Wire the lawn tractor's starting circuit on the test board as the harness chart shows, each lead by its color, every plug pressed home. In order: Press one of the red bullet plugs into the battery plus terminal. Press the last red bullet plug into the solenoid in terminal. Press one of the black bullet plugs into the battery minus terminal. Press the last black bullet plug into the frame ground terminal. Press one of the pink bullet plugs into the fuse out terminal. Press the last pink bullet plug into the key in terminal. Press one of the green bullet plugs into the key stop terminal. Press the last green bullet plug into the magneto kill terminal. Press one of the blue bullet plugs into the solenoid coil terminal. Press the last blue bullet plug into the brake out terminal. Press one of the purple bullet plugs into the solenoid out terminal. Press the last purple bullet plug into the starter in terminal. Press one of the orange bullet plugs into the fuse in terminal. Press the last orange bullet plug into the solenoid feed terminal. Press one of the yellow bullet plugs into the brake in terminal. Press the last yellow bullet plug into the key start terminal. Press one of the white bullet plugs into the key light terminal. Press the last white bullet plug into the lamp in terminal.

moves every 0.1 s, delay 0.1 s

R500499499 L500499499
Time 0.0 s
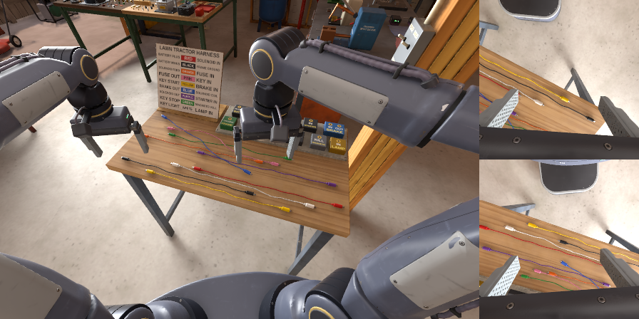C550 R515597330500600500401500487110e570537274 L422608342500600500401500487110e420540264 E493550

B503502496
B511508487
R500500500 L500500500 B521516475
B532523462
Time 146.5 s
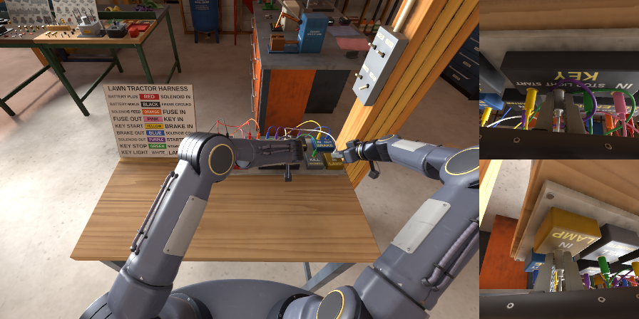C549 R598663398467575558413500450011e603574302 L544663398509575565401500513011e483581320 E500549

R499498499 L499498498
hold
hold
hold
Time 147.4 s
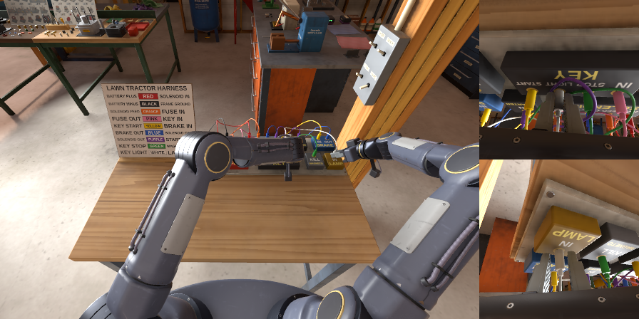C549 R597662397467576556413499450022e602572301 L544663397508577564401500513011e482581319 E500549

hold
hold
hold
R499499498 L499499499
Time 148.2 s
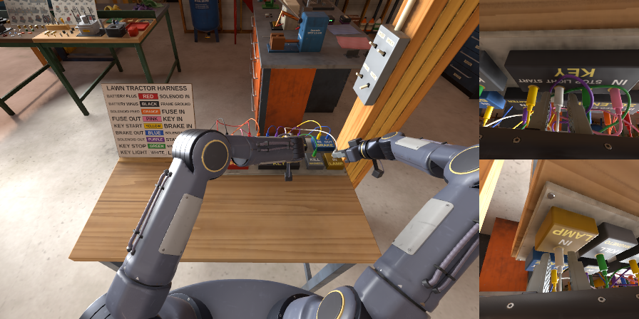C549 R599658394467576556413500450022e602569298 L543659393509577564401500513022e480576317 E500549

R510468477 L495468474
R511465473 L496465470
R508467466 L497467464
R505473460 L497473459
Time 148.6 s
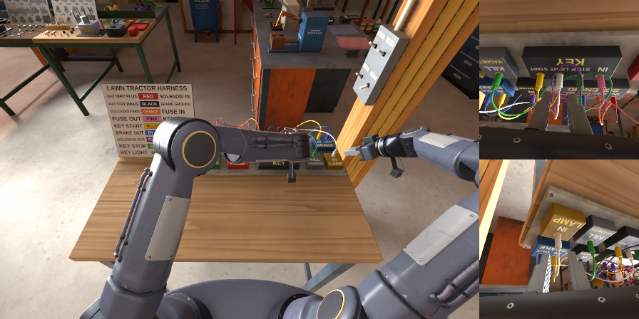C549 R603645382467576556413500450022e600559286 L542645381509577564401500513022e476563310 E500549

R502478455 L497479455
R499482452 L498483452e492478480
R498485453 L499485452
R499486456 L498486456
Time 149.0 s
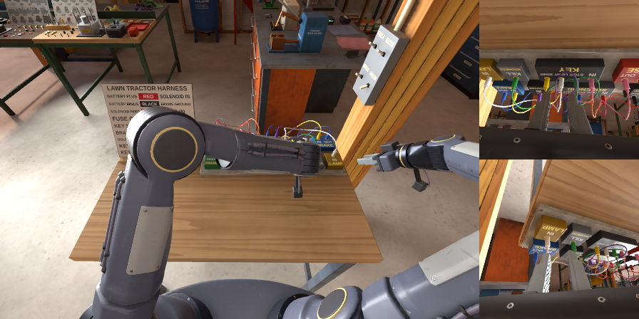C549 R604637363468576556413500450022e596549270 L542637361509576564401500513022e473553300 E500549

R499489466 L499490466
R498493478 L499494478
R499497490 L499497490
hold
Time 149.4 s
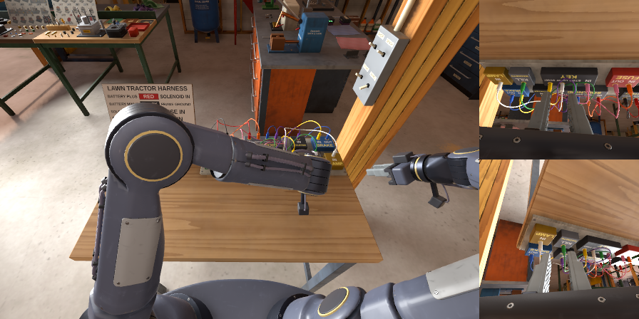C549 R604634353467576556413500450022e591545264 L542634351509577564401500513022e472549295 E500549

R499499499
hold
hold
hold
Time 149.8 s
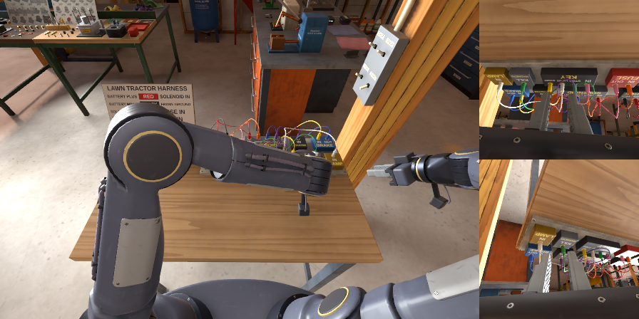C549 R604634353467576556413500450022e591545263 L542634351508577564401500513022e472549295 E500549

hold
hold
hold
hold
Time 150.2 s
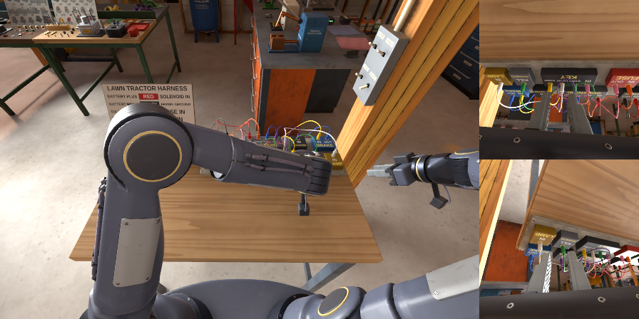C549 R604634353467576556413500450022e591545263 L542634351508577564401500513022e472549295 E500549

done
